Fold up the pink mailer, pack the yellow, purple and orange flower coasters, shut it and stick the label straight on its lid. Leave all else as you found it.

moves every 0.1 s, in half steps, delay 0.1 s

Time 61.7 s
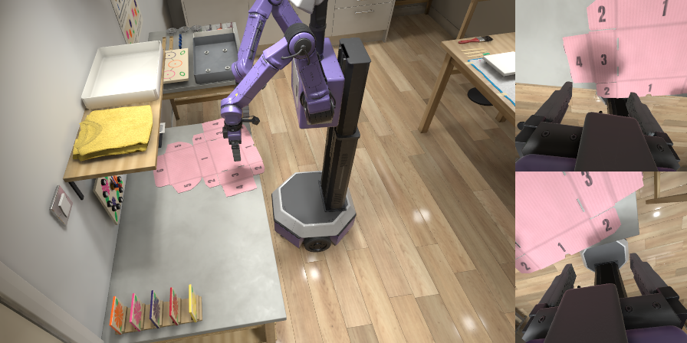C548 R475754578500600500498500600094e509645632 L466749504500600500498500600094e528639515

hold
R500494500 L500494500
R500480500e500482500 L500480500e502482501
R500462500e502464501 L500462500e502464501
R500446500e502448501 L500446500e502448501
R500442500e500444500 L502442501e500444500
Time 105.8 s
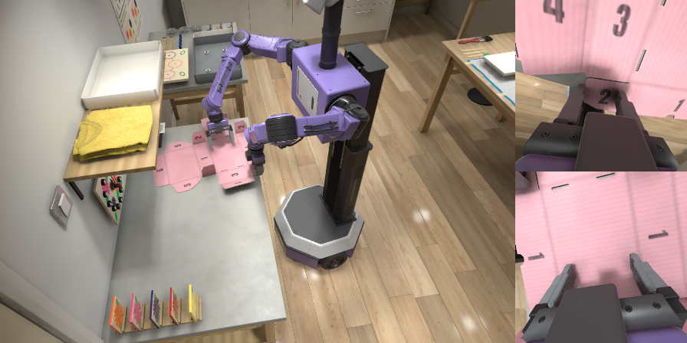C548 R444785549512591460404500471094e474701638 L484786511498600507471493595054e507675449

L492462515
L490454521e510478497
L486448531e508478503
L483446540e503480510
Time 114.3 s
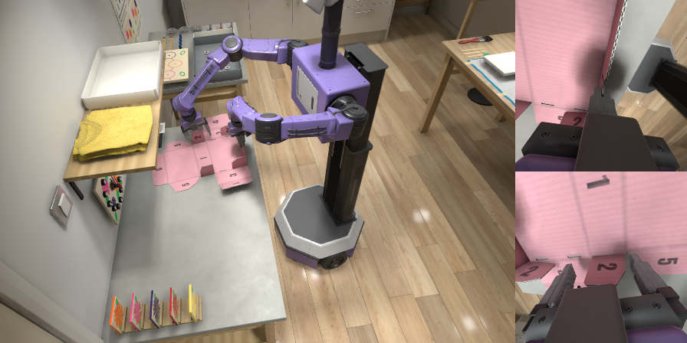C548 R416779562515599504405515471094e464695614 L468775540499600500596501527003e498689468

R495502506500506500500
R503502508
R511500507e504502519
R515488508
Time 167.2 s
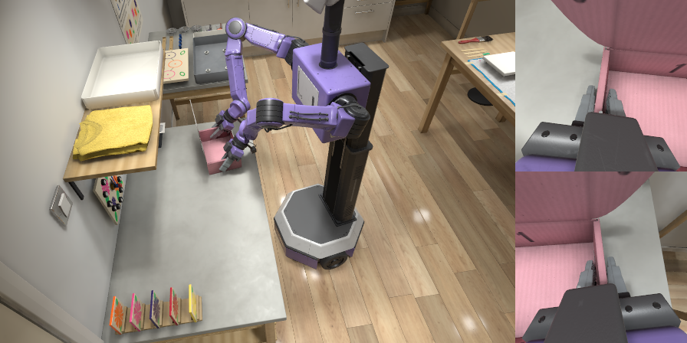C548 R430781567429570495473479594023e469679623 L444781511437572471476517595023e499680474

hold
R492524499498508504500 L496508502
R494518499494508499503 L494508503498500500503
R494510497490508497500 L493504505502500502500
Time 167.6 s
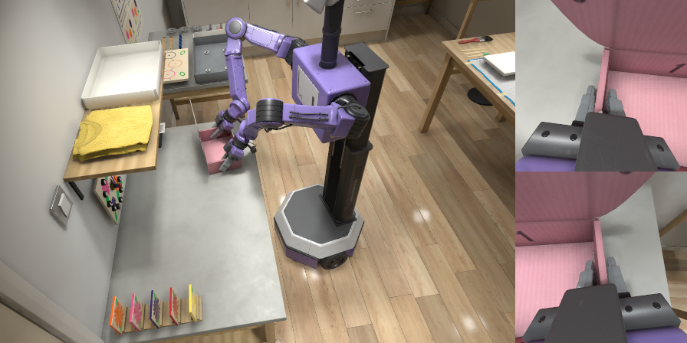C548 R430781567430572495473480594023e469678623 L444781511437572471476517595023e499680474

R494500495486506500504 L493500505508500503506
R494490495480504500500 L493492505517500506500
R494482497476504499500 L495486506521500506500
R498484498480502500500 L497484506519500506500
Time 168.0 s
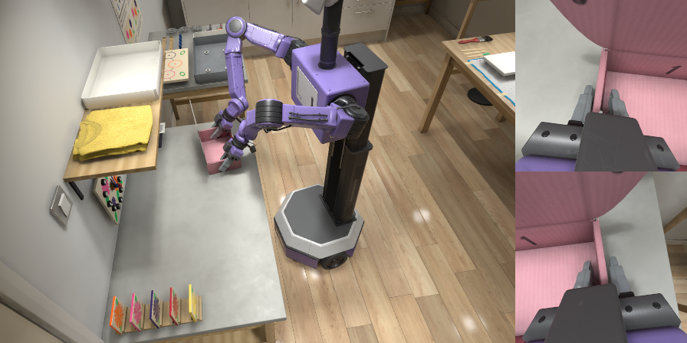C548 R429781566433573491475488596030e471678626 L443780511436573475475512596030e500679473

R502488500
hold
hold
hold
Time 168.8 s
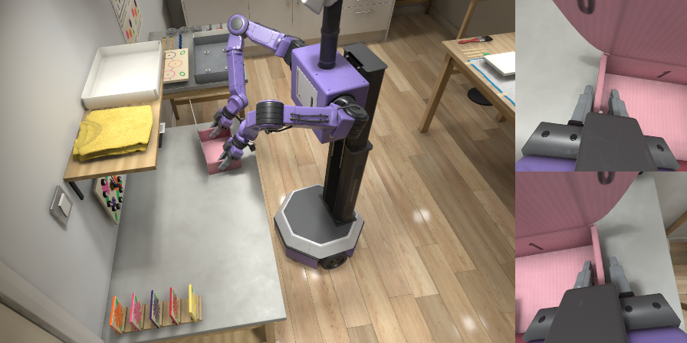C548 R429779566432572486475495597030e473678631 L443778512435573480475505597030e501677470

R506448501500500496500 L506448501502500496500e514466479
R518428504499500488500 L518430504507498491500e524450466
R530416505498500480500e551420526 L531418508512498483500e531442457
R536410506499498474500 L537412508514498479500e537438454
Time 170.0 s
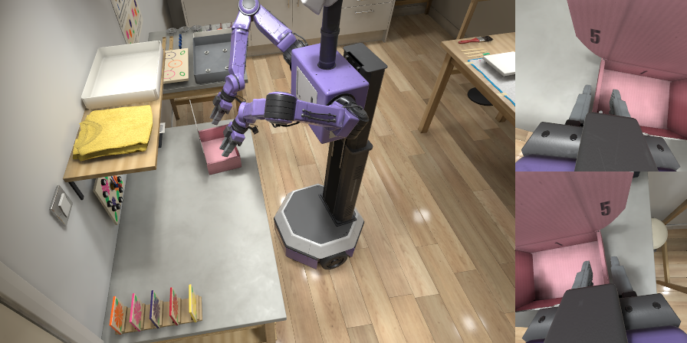C548 R435759567445582485474500597034e486661637 L450759513445582485474500597034e508663461

L502500498
R500498502 L502500496
hold
R502498500 L502500498
hold
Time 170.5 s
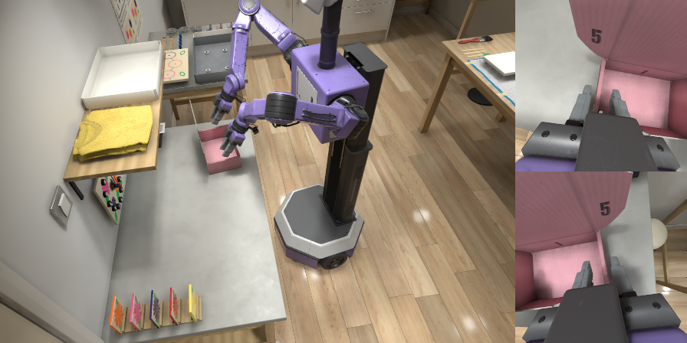C548 R435759567445582485474500597034e486661637 L450759513445582485474500597034e508663460

hold
hold
hold
B500500497
B500500492
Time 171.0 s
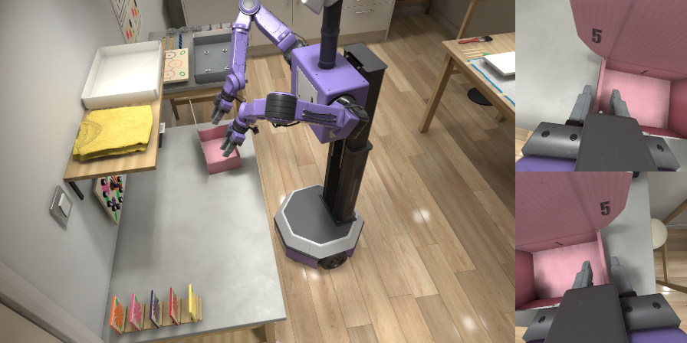C548 R435759567445582485474500597034e486660637 L450759513444582485474500597034e508663460

B500500486
B500500479
R500500502 L500500502 B500500473
B500500467
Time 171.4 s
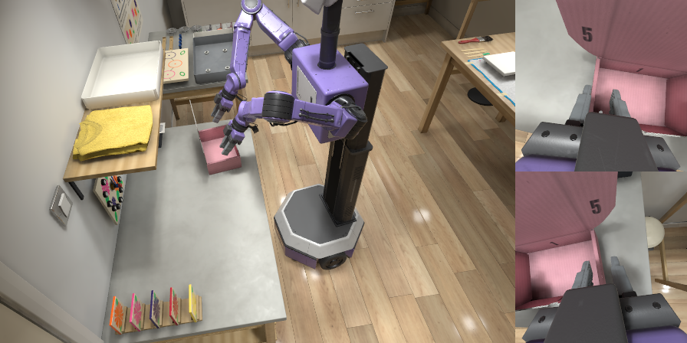C548 R436759572444582487477500597034e489660640 L449759517444582487478500597034e506663462

R500500502 B500500462
R502500502 B500500456
B500500450
R502500502 L500500502 B500500445
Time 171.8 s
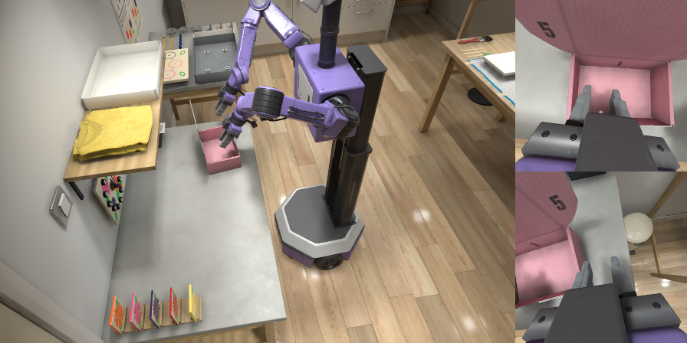C548 R440759585443582493488500599034e500661648 L447759530443582493488500599034e498663470

B500500440
R500500502 B500500435
B500500431
B500500427
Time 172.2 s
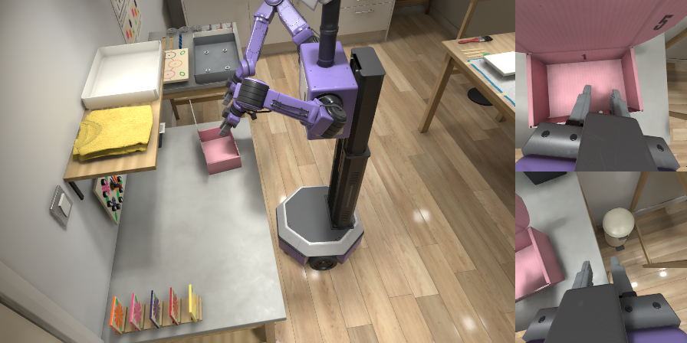C548 R449759606443582502504500600034e518661658 L446759550443582502504500600034e486663483

B500500424
B500500420
B500500417
B500500414
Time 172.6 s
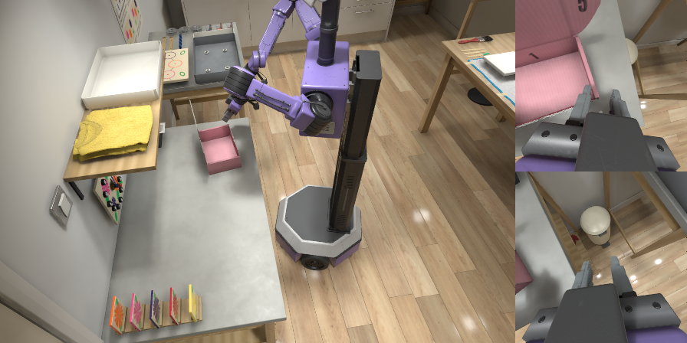C548 R465759631444582514525500597034e543661667 L450759576444582514525500597034e475663501

L501500502 B500500412
B500500410
B500500409
B500500408
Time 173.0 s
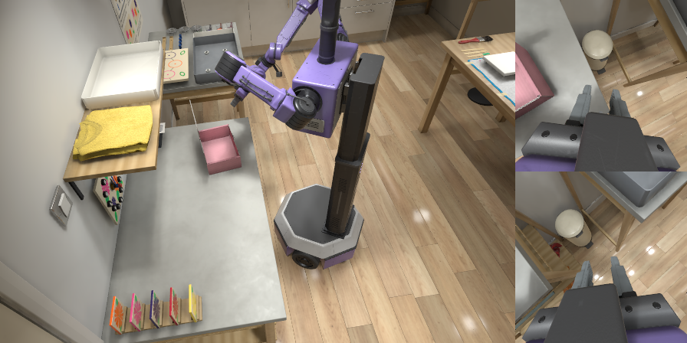C548 R489759653449582527548500588034e574661669 L462759604450582527548500588034e468663526

L502498499 B500500407
B500500407
R503500500 B500500407
B500500408
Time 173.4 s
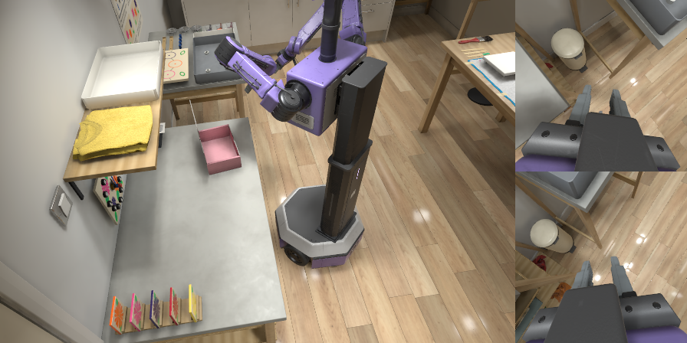C548 R520759670458582539569500573034e606661664 L481759630458582539569500572034e467663553

B500500409
B500500411
B500500414
R498498499 B500500416
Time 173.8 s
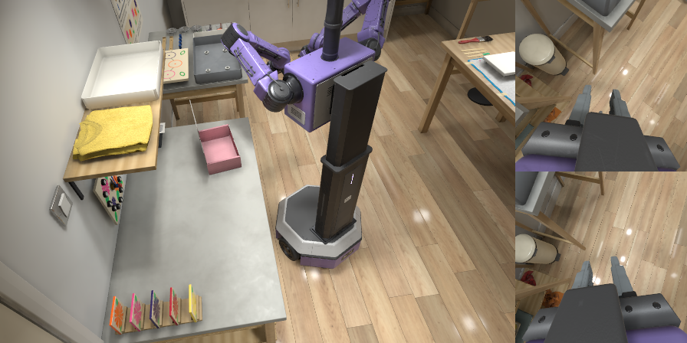C548 R554759679469582549585500553034e635661650 L506759649470582549585500553034e472663578

B500500419
B500500422
B500500426
B500500430
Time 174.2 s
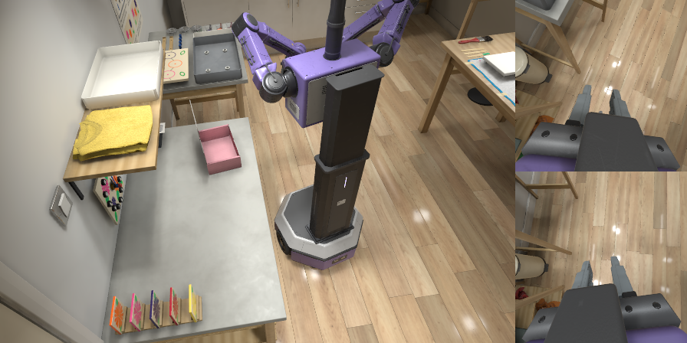C548 R585759679481582554595500532034e658661633 L532759661482582554595500532034e483663599

L498500500 B500500434
B500500439
R498500500 B500500444
B500500449
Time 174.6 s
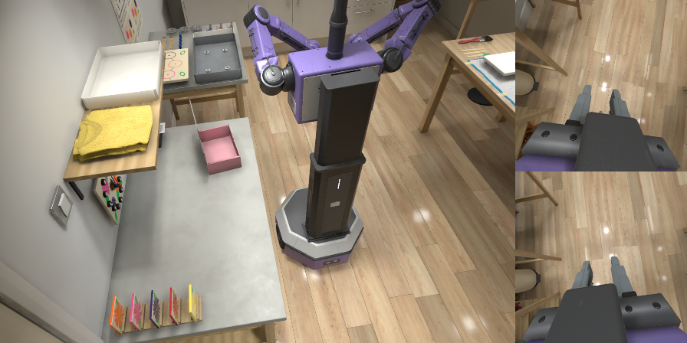C548 R610759674492582557599500514034e673661614 L554759666492582557599500513034e495663615

B500500454
B500500460
L498500498 B500500466
R498500500 B500500472
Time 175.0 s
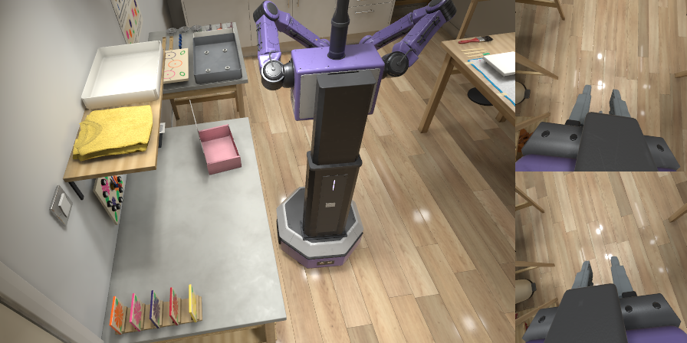C548 R627759667500582557600500500034e681661600 L570759667500582557600500500034e505663624

B500500478
L498500500 B500500485
R496500501 B500500491
L498500500 B499500496
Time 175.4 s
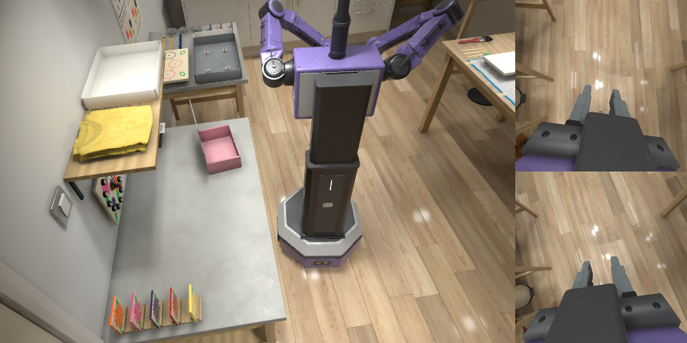C548 R634759663503582557600500494034e685661593 L578759667504582557600500494034e510663628

B493500499
R500498500 B482500501
B469500501
R500494492 B458500500
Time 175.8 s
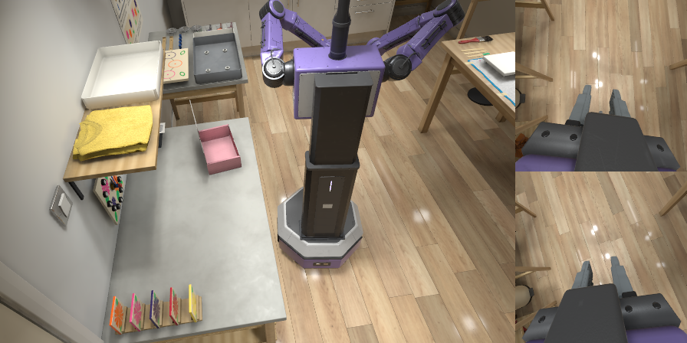C548 R635760661504582557600500493034e685661589 L579759665504582557600500493034e510663626

B449500500
B441500500
B435500501
B430500500
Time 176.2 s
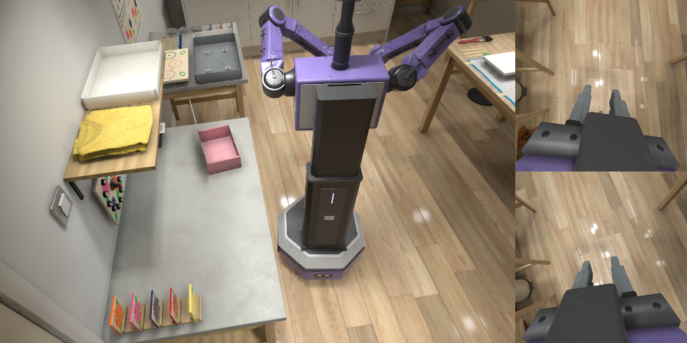C548 R634759641504582557600500493034e684660570 L578759644504582557600500493034e509663606

B428500500
B428500500
B431500501
B436500500
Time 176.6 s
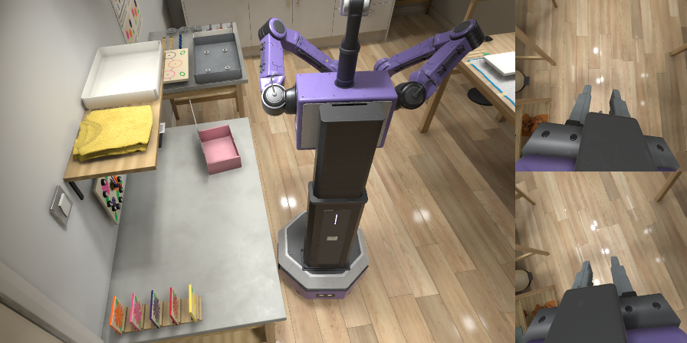C548 R633759612504582557600500493034e682661541 L577759615504582557600500493034e508663578

B442500500
B450500500
B460500500
B471500500
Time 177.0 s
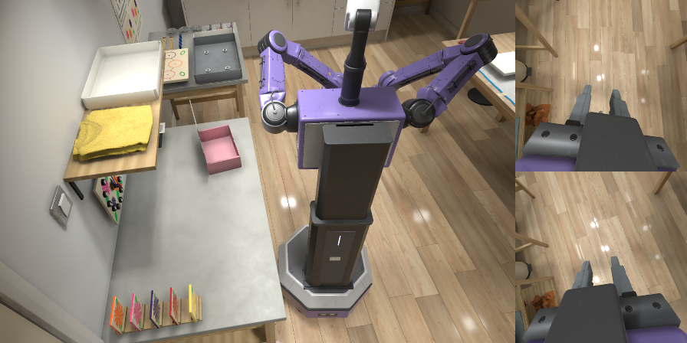C548 R631759588504582557600500493034e681661517 L576759591504582558600500493034e507663553

B483500500
hold
B499500500
B499500500
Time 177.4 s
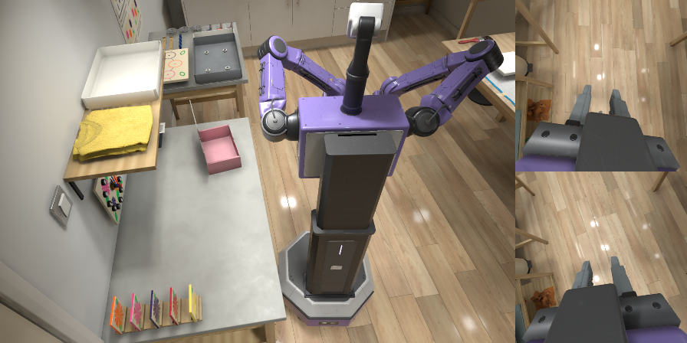C548 R631758579504582558600500493034e681661509 L575758583504582558600500493034e507663545

B497500500
B496500500
B495500500
B495500500
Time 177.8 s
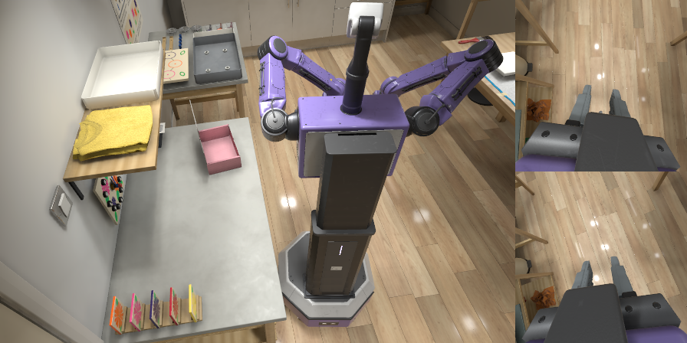C548 R631759579504582557600500493034e681661508 L575759583504582557600500493034e506663544

B494500500
B493500500
B492500500
B491500500
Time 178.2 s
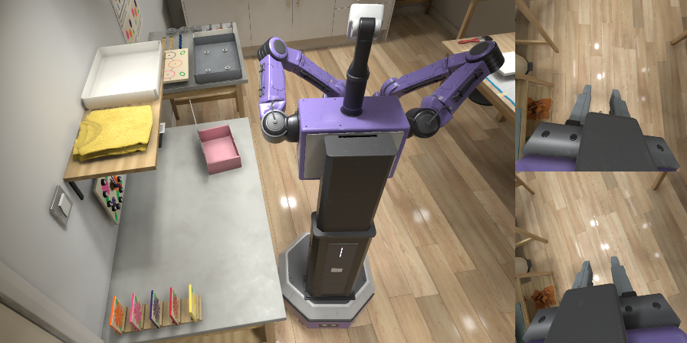C548 R631759577504582557600500493034e681661506 L575759580504582557600500493034e506663542

B490500500
B490500500
B490500500
B489500500
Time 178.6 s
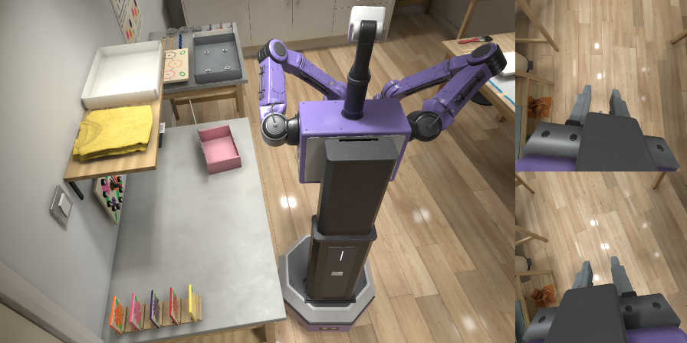C548 R631759573504582557600500493034e681661502 L575759576504582557600500493034e506663538

B489500500
B488500500
B488500500
B488500500
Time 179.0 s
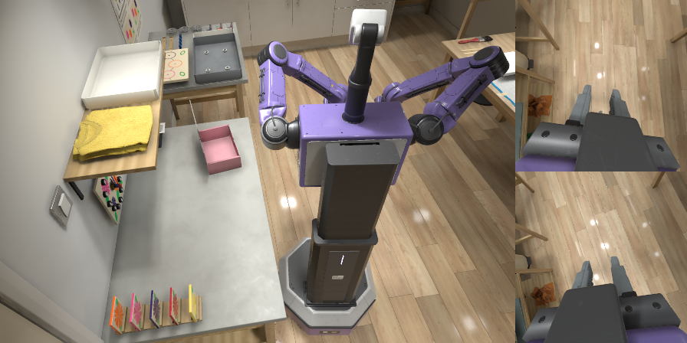C548 R631759568504582557600500493034e681661498 L575759572504582557600500493034e506663534

B489500500
B489500500
B489500500
B489500500
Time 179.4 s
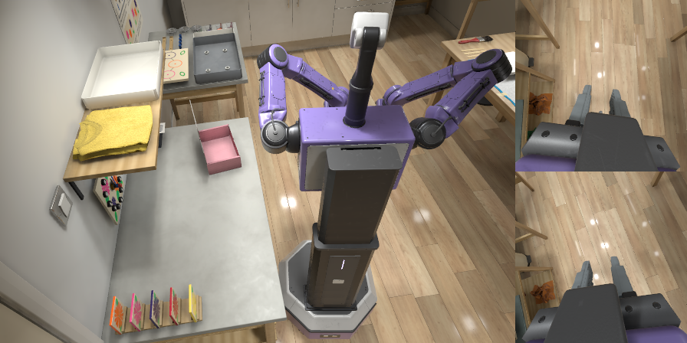C548 R630759564504582557600500493034e680661493 L575759567504582557600500493034e506663529

B489500500
B490500500
B490500500
B491500500
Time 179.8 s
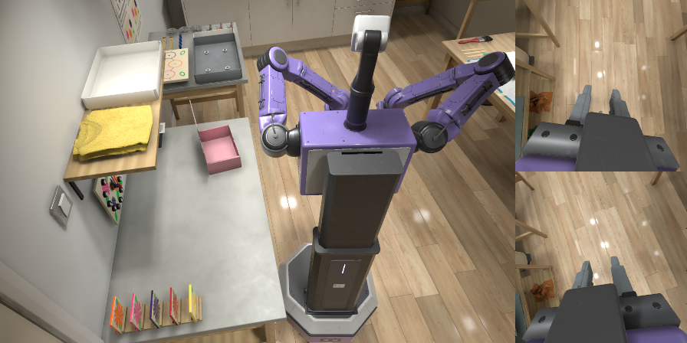C548 R630759559504582557600500493034e680661489 L574759563504582557600500493034e506663525

B492500500
B493500500
B493500500
B494500501
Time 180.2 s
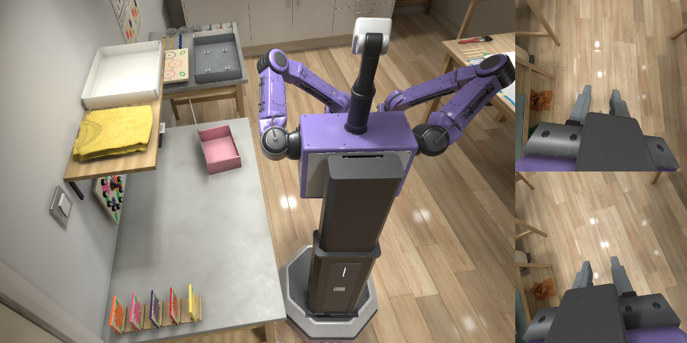C548 R630759556504582557600500493034e680661485 L574759560504582557600500493034e505663521

B495500501
B496500500
B497500500
B498500500
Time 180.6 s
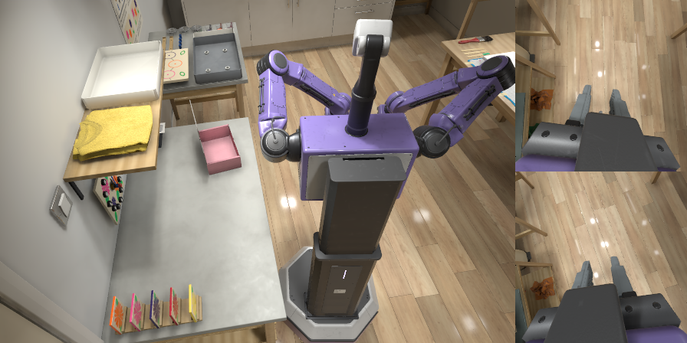C548 R630759554504582557600500493034e680661483 L574759557504582557600500493034e505663519

hold
hold
hold
hold
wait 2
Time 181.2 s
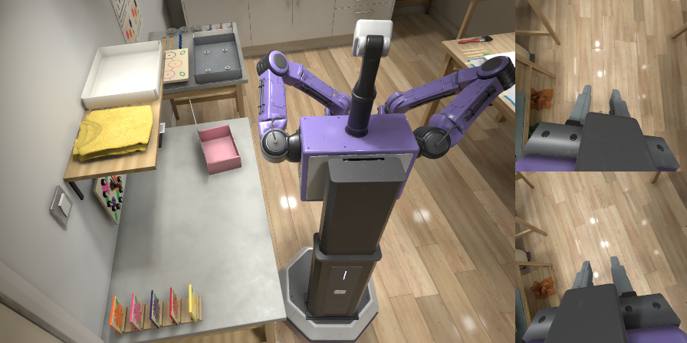C548 R630759553504582557600500493034e680661483 L574759557504582557600500493034e505663519

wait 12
E504499
E523496
E554492
E589487
E614483
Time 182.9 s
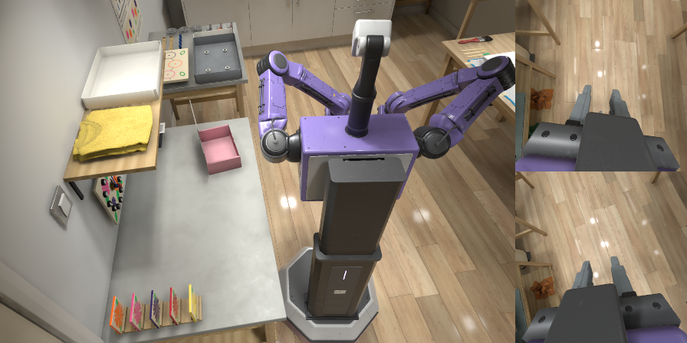C548 R630759553504582557600500493034e680661483 L574759557504582557600500493034e505663519

E622482
E611483
E581488
hold
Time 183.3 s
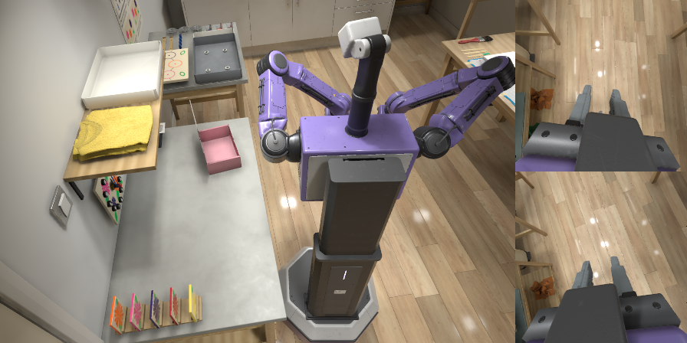C548 R630759553504582557600500493034e680661483 L574759557504582557600500493034e505663519

hold
hold
hold
hold
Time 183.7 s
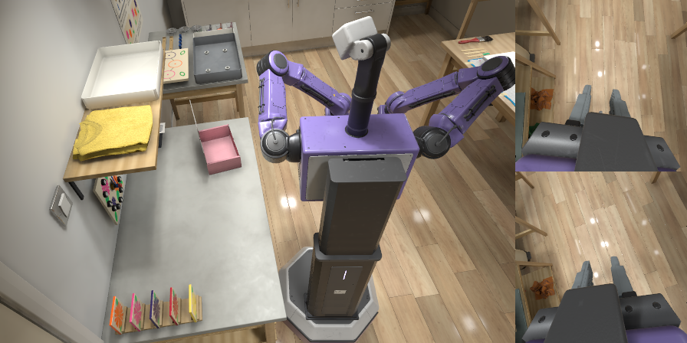C548 R630759553504582557600500493034e680661483 L574759557504582557600500493034e505663519

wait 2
B500500502
B500500509
B500500520
R497500501 B500500533
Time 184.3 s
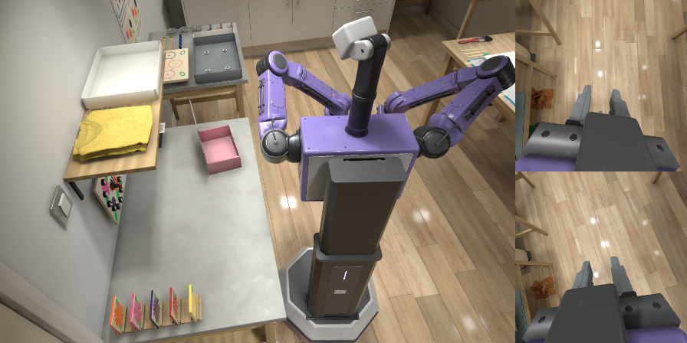C548 R628759554503582557600500495034e680661484 L572759557503582557600500494034e505663518

L496500500 B500500543
B498500557
R498500503 B496500572
L497500501 B493501587
